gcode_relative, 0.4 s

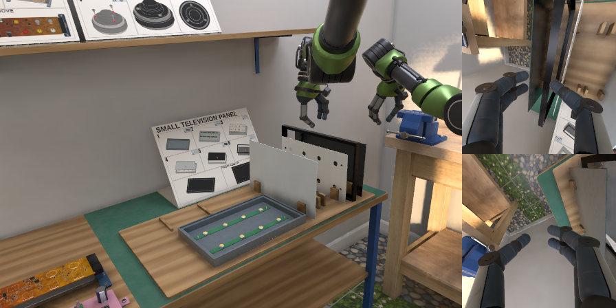R 575 -311 253, 24 -4 -97, 17 99 0, 27, tips 0 -23 146, 12 22 147, -12 22 147. L 665 -104 261, 9 -39 -92, -22 89 -40, 34, tips 0 26 145, 12 -25 147, -12 -25 147. Base. Camera -316 576 556, 89 -32 -33, -36 -93 -6

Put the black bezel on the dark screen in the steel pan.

T1 G91 G1 X0.2 Y-0.1 Z0.0 A0.0 B0.0 C0.0 S27.6
T2 G91 G1 X-1.5 Y-1.6 Z-26.7 A0.0 B0.0 C0.0 S33.7
